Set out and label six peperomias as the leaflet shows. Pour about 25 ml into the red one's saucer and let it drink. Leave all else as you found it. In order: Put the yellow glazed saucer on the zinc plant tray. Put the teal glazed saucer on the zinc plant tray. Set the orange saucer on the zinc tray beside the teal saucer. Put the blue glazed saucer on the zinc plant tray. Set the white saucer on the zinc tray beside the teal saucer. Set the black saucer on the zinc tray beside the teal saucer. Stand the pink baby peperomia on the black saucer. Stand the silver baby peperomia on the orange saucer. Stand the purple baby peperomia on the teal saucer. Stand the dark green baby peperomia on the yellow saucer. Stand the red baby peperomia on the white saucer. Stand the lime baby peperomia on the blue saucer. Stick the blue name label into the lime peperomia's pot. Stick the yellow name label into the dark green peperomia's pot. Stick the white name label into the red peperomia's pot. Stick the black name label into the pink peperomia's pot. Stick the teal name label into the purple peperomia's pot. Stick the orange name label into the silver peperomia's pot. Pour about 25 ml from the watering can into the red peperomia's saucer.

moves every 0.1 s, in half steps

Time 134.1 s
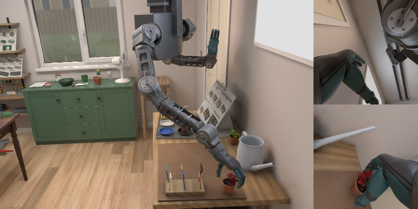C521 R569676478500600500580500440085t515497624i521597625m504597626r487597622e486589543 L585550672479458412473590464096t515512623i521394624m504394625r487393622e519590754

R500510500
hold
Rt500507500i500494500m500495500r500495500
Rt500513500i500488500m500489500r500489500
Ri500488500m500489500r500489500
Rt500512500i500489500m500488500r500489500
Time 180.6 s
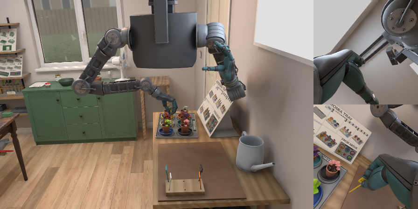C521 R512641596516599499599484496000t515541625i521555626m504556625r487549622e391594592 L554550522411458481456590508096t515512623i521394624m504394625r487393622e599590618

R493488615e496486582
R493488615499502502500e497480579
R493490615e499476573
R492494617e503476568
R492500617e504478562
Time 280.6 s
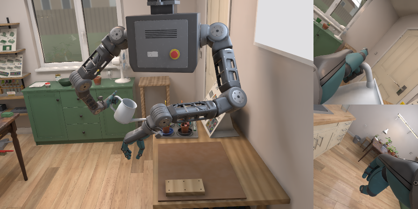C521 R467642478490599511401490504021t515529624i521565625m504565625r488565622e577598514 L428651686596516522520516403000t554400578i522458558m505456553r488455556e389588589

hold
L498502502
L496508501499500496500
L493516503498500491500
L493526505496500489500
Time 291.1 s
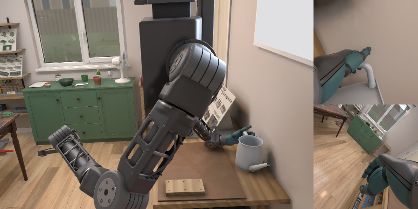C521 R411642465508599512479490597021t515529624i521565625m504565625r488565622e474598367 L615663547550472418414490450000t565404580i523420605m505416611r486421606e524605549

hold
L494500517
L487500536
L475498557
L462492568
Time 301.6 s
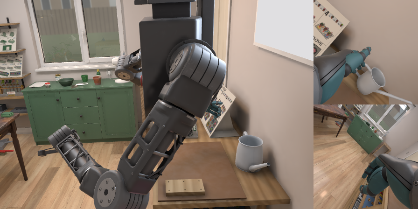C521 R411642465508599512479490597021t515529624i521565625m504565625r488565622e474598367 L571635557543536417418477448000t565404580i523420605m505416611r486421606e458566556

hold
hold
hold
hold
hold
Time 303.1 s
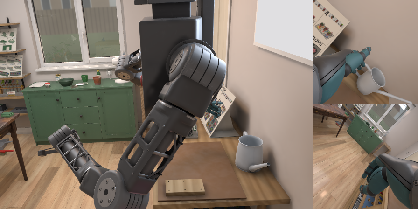C521 R411642465508599512479490597021t515529624i521565625m504565625r488565622e474598367 L571635557543536417418477448000t565404580i523420605m505416611r486421606e458566556

hold
hold
hold
hold
hold
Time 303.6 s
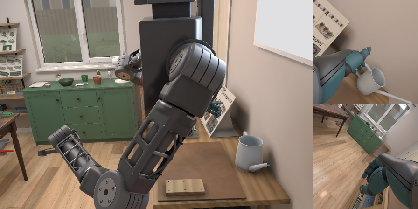C521 R411642465508599512479490597021t515529624i521565625m504565625r488565622e474598367 L571635557543536417418477448000t565404580i523420605m505416611r486421606e458566556

hold
hold
hold
hold
hold
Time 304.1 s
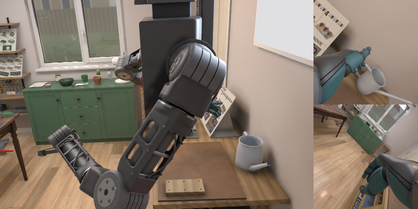C521 R411642465508599512479490597021t515529624i521565625m504565625r488565622e474598367 L571635557543536417418477448000t565404580i523420605m505416611r486421606e458566556

hold
hold
hold
hold
hold
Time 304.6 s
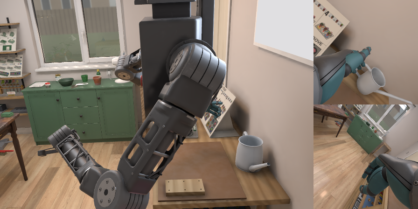C521 R411642465508599512479490597021t515529624i521565625m504565625r488565622e474598367 L571635557543536417418477448000t565404580i523420605m505416611r486421606e458566556

hold
hold
hold
hold
hold
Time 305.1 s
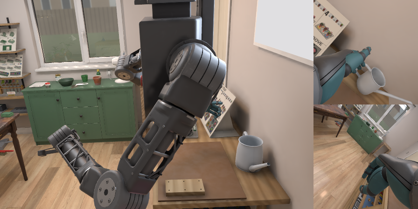C521 R411642465508599512479490597021t515529624i521565625m504565625r488565622e474598367 L571635557543536417418477448000t565404580i523420605m505416611r486421606e458566556

hold
hold
hold
hold
hold
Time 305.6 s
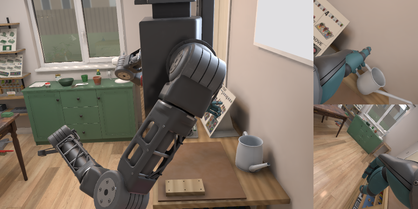C521 R411642465508599512479490597021t515529624i521565625m504565625r488565622e474598367 L571635557543536417418477448000t565404580i523420605m505416611r486421606e458566556

hold
hold
hold
hold
hold
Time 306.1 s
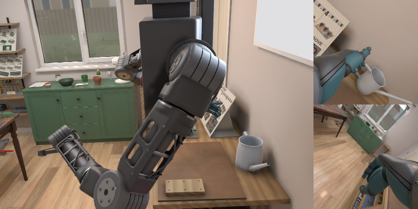C521 R411642465508599512479490597021t515529624i521565625m504565625r488565622e474598367 L571635557543536417418477448000t565404580i523420605m505416611r486421606e458566556

hold
hold
hold
hold
hold
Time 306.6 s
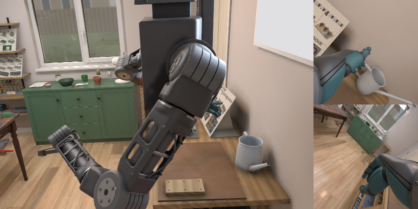C521 R411642465508599512479490597021t515529624i521565625m504565625r488565622e474598367 L571635557543536417418477448000t565404580i523420605m505416611r486421606e458566556

hold
hold
hold
hold
hold
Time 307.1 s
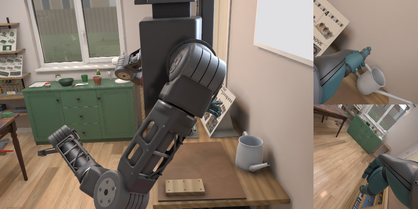C521 R411642465508599512479490597021t515529624i521565625m504565625r488565622e474598367 L571635557543536417418477448000t565404580i523420605m505416611r486421606e458566556

hold
hold
hold
hold
hold
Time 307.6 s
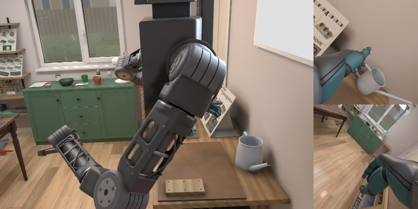C521 R411642465508599512479490597021t515529624i521565625m504565625r488565622e474598367 L571635557543536417418477448000t565404580i523420605m505416611r486421606e458566556

hold
hold
hold
hold
hold
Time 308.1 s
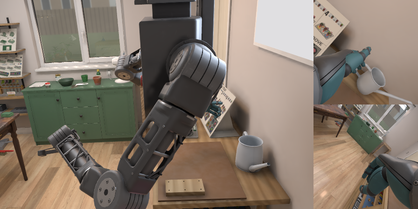C521 R411642465508599512479490597021t515529624i521565625m504565625r488565622e474598367 L571635557543536417418477448000t565404580i523420605m505416611r486421606e458566556

hold
hold
hold
hold
hold
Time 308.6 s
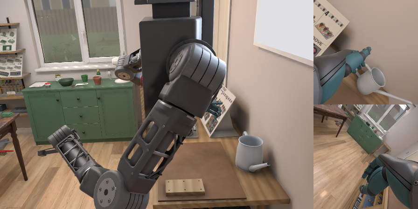C521 R411642465508599512479490597021t515529624i521565625m504565625r488565622e474598367 L571635557543536417418477448000t565404580i523420605m505416611r486421606e458566556

hold
hold
hold
hold
hold
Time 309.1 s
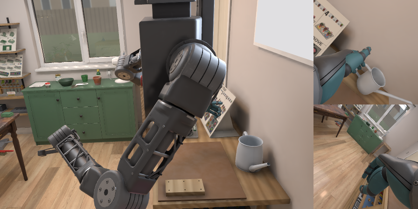C521 R411642465508599512479490597021t515529624i521565625m504565625r488565622e474598367 L571635557543536417418477448000t565404580i523420605m505416611r486421606e458566556

hold
hold
hold
hold
hold
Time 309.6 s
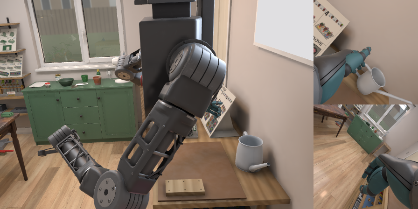C521 R411642465508599512479490597021t515529624i521565625m504565625r488565622e474598367 L571635557543536417418477448000t565404580i523420605m505416611r486421606e458566556

hold
hold
hold
hold
hold
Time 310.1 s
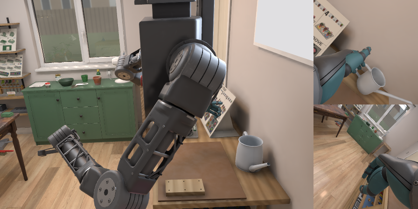C521 R411642465508599512479490597021t515529624i521565625m504565625r488565622e474598367 L571635557543536417418477448000t565404580i523420605m505416611r486421606e458566556

hold
hold
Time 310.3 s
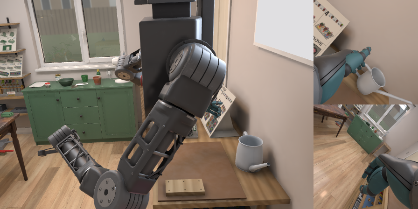C521 R411642465508599512479490597021t515529624i521565625m504565625r488565622e474598367 L571635557543536417418477448000t565404580i523420605m505416611r486421606e458566556

hold
hold
hold
hold
hold
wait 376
done
